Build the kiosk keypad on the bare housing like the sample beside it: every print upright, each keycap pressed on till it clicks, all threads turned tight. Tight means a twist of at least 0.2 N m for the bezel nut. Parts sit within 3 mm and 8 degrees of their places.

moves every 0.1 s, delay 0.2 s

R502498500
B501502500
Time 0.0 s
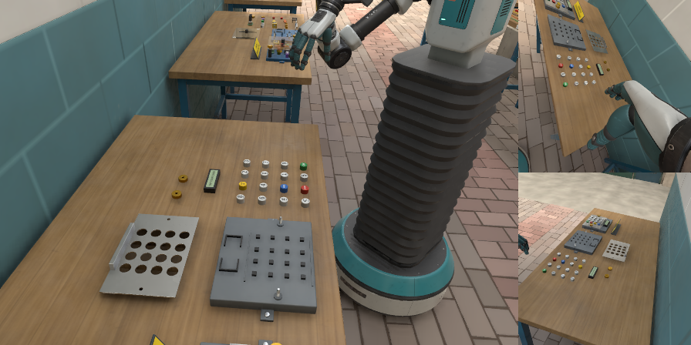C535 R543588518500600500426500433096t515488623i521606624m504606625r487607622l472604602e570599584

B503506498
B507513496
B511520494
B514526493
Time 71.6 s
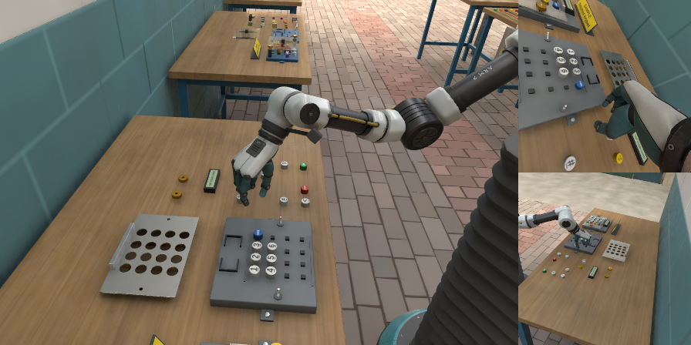C535 R500634422500600500425500434020t515523624i515571626m506543574r490541566l478540559e594597451

R489509545l501500500
R492513535
R496514521500500500500
R499512510
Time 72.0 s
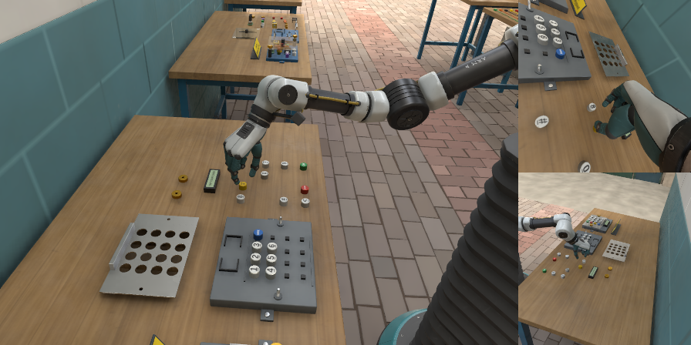C535 R494638443500600500426500433020t515523624i515571626m506543574r490541566l478539559e590590459

R501507502
hold
hold
hold
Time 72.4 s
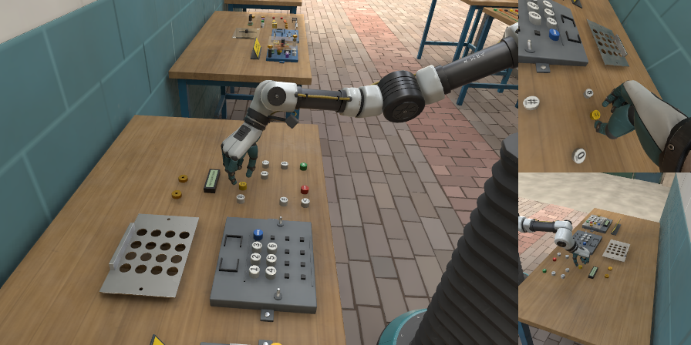C535 R493643447500600500426500433020t515523624i515571626m506543574r490541566l479539559e589588458

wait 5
R503497499
hold
hold
R502498499
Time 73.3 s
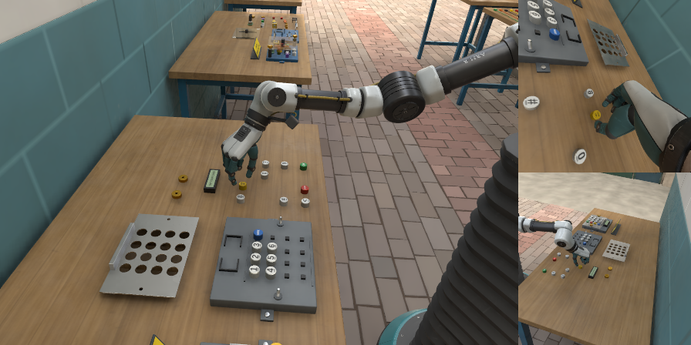C535 R493642447500600500426500433020t515523624i515571626m506543574r490541566l479539559e589588459

hold
R502499499t500505500i500494500
R503506499500501500500
R503513499i500493500
R503511499t500504500i500493500
R502503500t500504500i501493500
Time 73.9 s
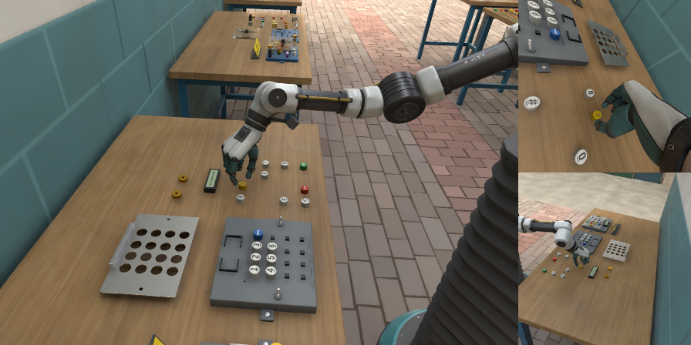C535 R493645447500600500425500434013t515527624i515566626m506543574r490541566l479539559e589589458

R502499500t500504500i501493499
R502499500t500502499i501495498
Rt501507498i501492497m500500498r500500498l500500499
Rt501512496i501489496m500500497r500500497l500500497
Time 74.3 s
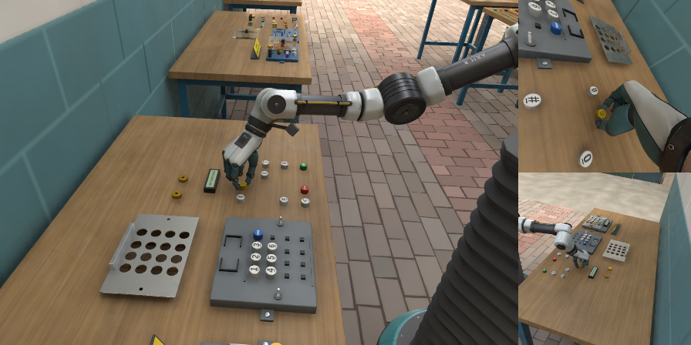C535 R493647447500600500425500434009t515529625i516561626m506543574r490541566l479539559e589589457

Rt501512497m500500497
R502497499i502489497m500500497r500500497l501501497
R502491499t501508498i501492498m500500497r500500497
R503484497t501505499i501495499m500500497l501501498
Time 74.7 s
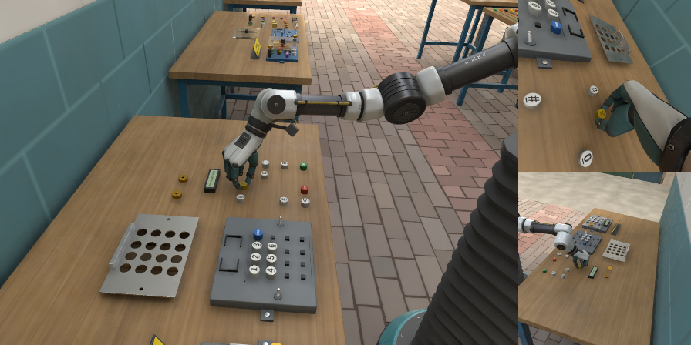C535 R493647447500600500425500434008t515529624i516560625m506544571r490540563l479540557e589588457

R505476491m500500497r500500497l500500498
R508472483m500500497r500501498
R512473471
R515479460
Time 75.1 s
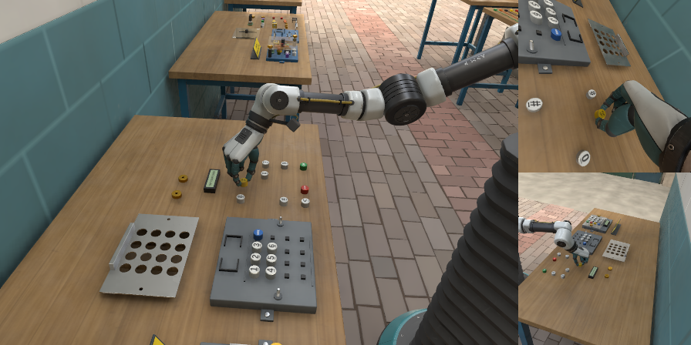C535 R494641444500600500425500434009t515529624i516561626m506544568r490540560l479540554e591592459

R517487453
R517492452t501507499i501493498
R517496451t501506499i501494498r500501499
R517497452t501505499
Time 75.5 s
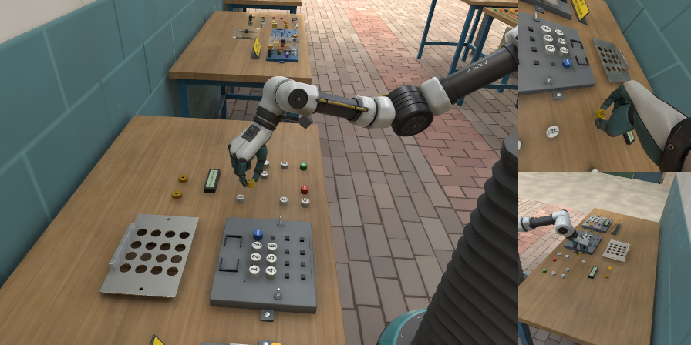C535 R500634428500600500425500434009t515529624i516561626m506544566r490541559l478540553e596599452

R518499453i500495499
R517499453500499500500
R515501458r500500501
R513502464
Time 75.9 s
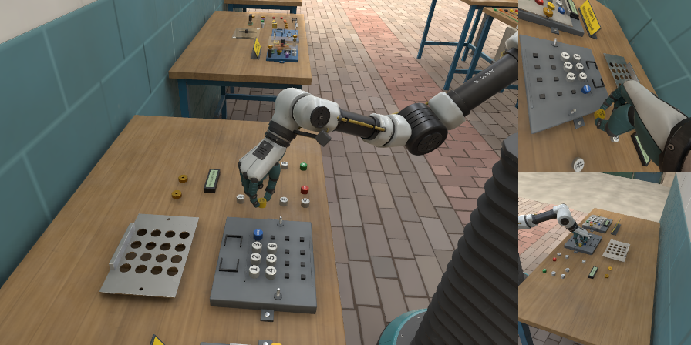C535 R508633408500600500425500434009t516529624i516561626m506544566r490542558l479540553e601603439

R509503476
R506504486
R504503494
hold
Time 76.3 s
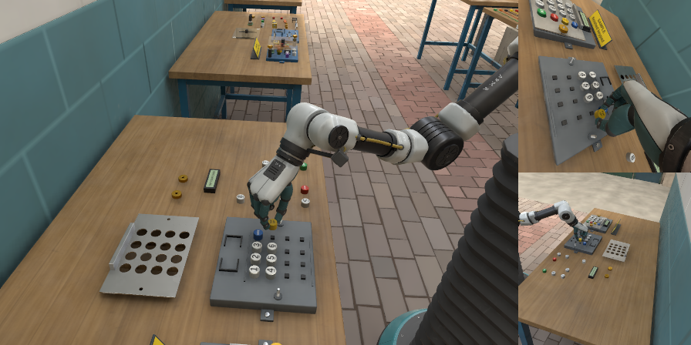C535 R512635395500600501426500433009t516529624i515561626m506544566r490542559l479540553e604605431

hold
hold
R501498499
hold
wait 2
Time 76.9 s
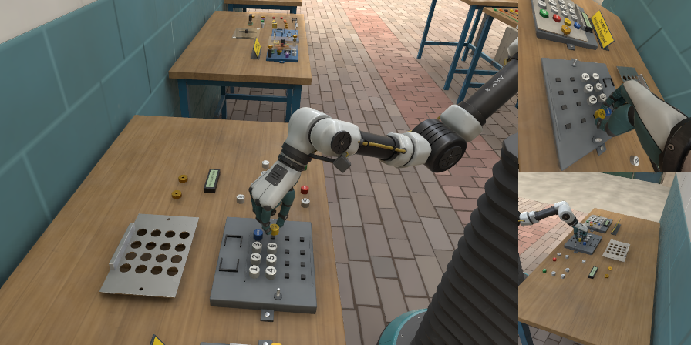C535 R513636394500600500426500433009t516529624i515561626m506544566r490542559l479540553e604605431

hold
hold
R501499500
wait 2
R501498500
hold
R501499500
R500503499500501500500
R500508499
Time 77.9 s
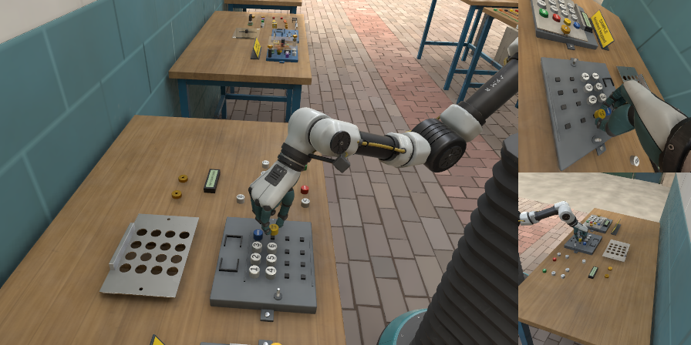C535 R512636395500600500426500433009t516529624i515561626m506544566r490542559l479540553e604605431

R500508499500501500500
R501506500
R501504499
R502503499
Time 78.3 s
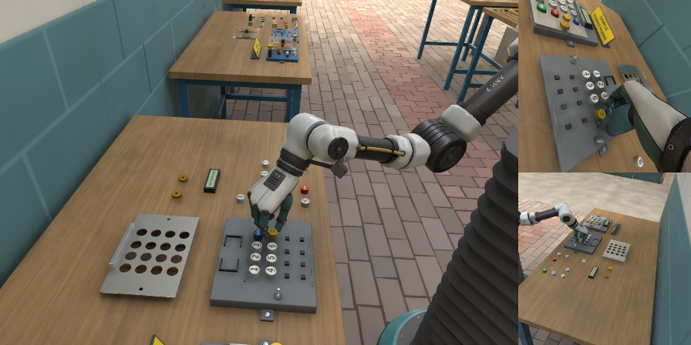C535 R512640395500600500425501434009t516529624i515561626m506544566r490542559l479540553e604605431

hold
R501500500
hold
Rt500506499i501494498m500500501
Rt500505499i501495499
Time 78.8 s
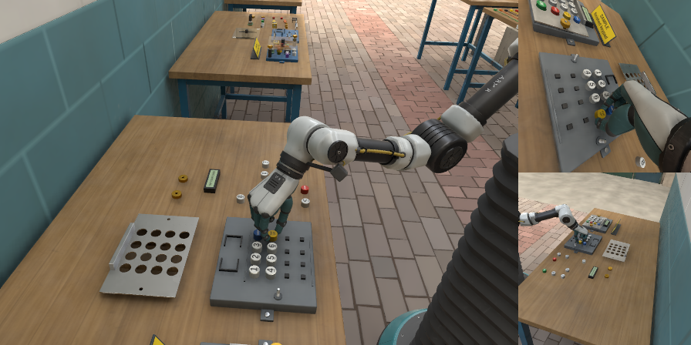C535 R512641395500600500425500434009t516529624i515561626m506544566r490542559l479540553e604605431

R501499500t500502500i500499500m500501500
R501498500t500499500i500501500m500500499
Rt500497500i499503500
R501496500t500495500i499505500
R502490500t500492500i500511500m500500502r500499503l500500502
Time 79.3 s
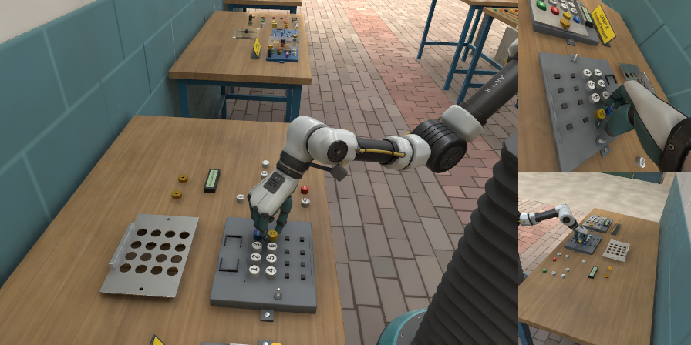C535 R512641395500600500425501434011t516527625i515562626m506544566r490542559l479540553e604605431

R502484502t500496500i500508500r500499505
R501482514t499500500i500505499m500498504
R500484527m500498504r500499503l500500502
R500490541i500500499m500500506r500500502
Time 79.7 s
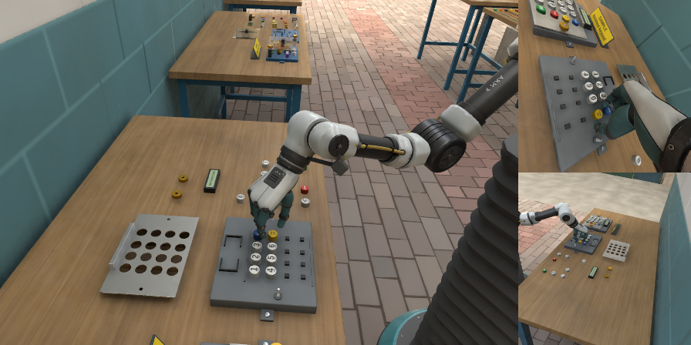C535 R512636397500600500425500434021t515521625i515571626m506543568r490541564l478540555e604605432

R501495548r500500502l500500502
R500497551i500499500m500501502r500500501l500500502
R500497551m500501501
R500498551
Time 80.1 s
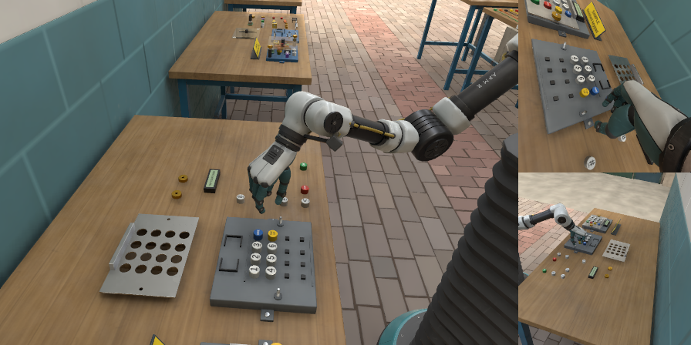C535 R511634416500600500425500434020t515523625i515571625m506543574r490541566l478540558e603606449

R500498550
R500498550l501499501
R501498550500499500500
R500499551
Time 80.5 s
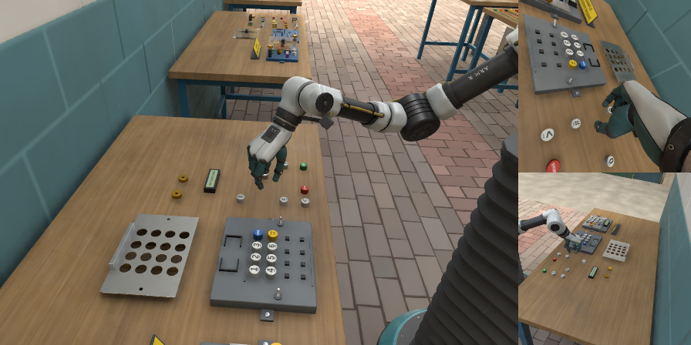C535 R510634437500600500425500434020t515523625i515571625m506544574r490540566l478540559e603602468

R500500552
R500502551
R500504549
R501509542
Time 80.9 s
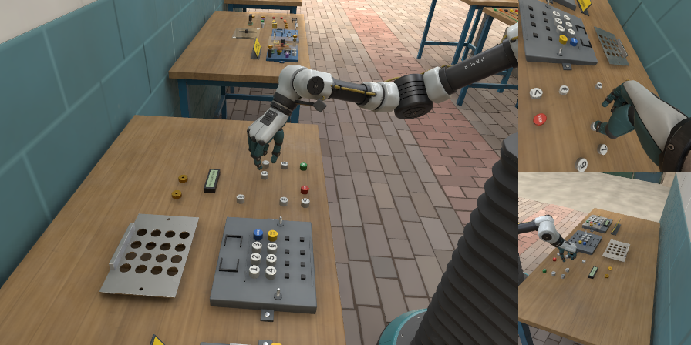C535 R509635459500600500425500433020t515523625i515571625m506544574r490540566l479539559e604595483

R501513532
R501515519500500501500
R501512508
R502507502
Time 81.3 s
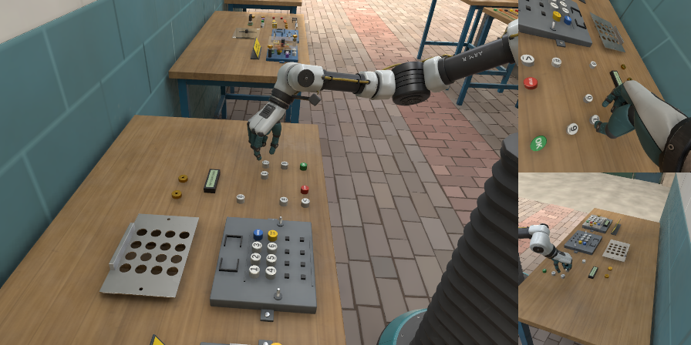C535 R508640473500600500425500433020t515523625i515571625m506544574r490540566l479539559e605591489

hold
R501498499
hold
hold
hold
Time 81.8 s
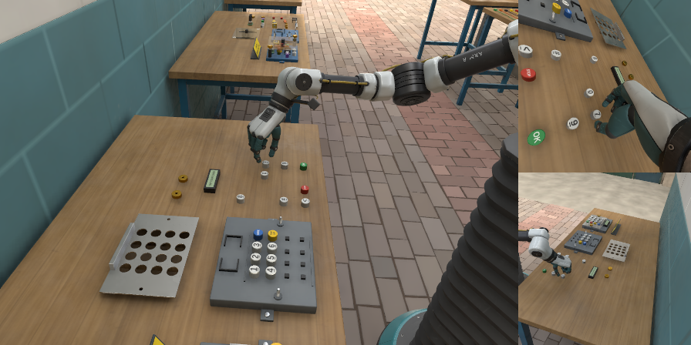C535 R508643474500600500425500433020t515523625i515571625m506544574r490540566l479539559e605592489

hold
R502506498500499500500t500506500i500496500
R502513498
R502511498t500506500i500496500
Rt500505500i500496500
R502499499t500505500i500496500
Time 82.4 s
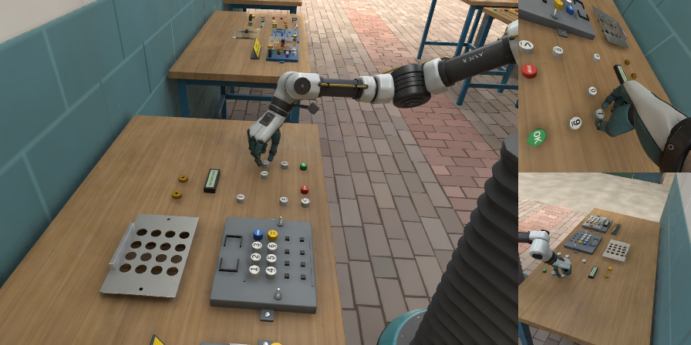C535 R508647473500600500426500433012t515528625i515567625m507544574r490540566l479539559e605593487

R502499500t500505500i500496500
Rt500501500i500499500
Rt501505498i501495498m500500499r500500499
Rt501509497i501491497m500500497r500500497l500500498
R501497499t501511496i501489497
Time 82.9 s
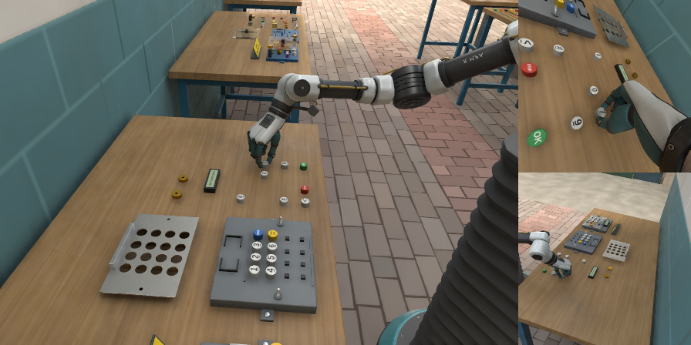C535 R509647474500600500426500433008t515532625i515565626m507544574r490540566l479539559e605593487

R502491498m500500497r500500497l501500497
R502483496m500500497r500500497
R502475489m500500497r500500497l501501498
R503471479m500500497r500500497l500500498
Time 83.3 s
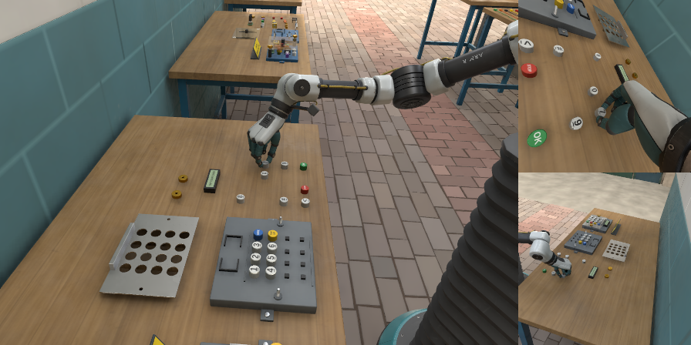C535 R509645473500600500426500433006t515533624i515564625m507544571r490540563l479539557e605592488

R504474465
R505480454m500500497r500500497l500500498
R505488448
R505493446m500500497l500501498
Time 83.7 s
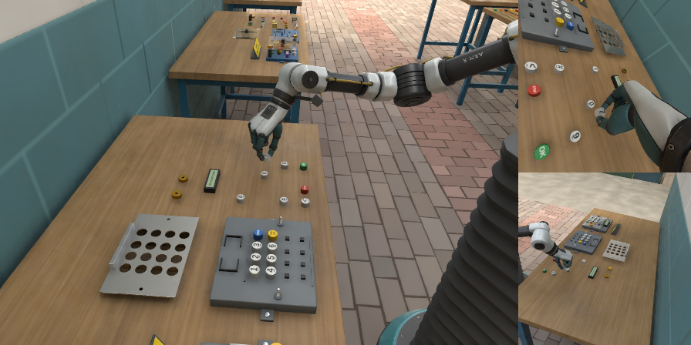C535 R510635463500600500426500433006t515533624i515564625m507544567r491540560l479539554e606595486

R505497445m500500497r499501498
R505498446
R505498446
R505498446i502490497m500501499r500502499l500501499
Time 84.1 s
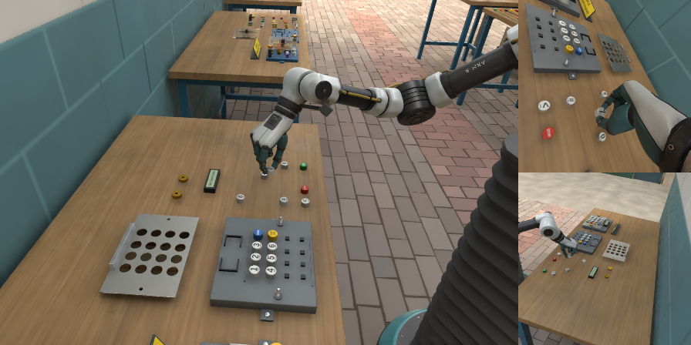C535 R512633440500600500426500433006t515533624i515564625m507544564r490541557l479540552e605603470

R505498446
R506498446
R506498446
R505499446
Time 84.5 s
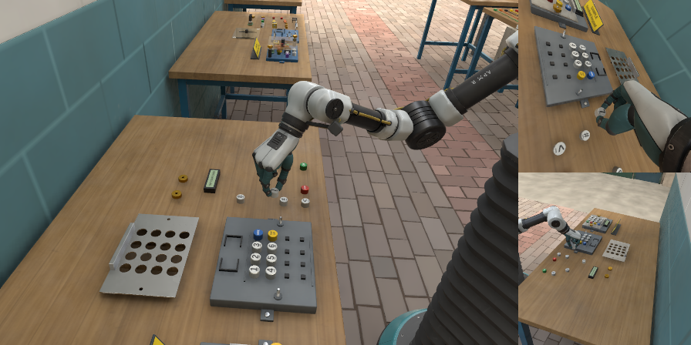C535 R514633418500600500426500433006t515533624i516564625m507545562r490542556l478541551e605607450

R505498446
R505498447
R506498447
R506499447
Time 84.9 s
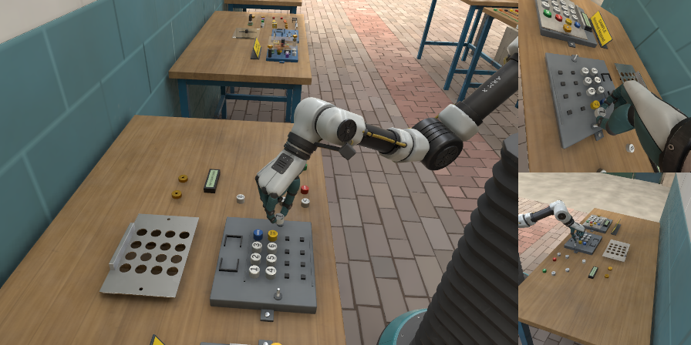C535 R516633396500600500426500433006t515533624i516564625m507545562r490543556l478541551e607607430

R505500453
R504502460
R503504473
R503505483
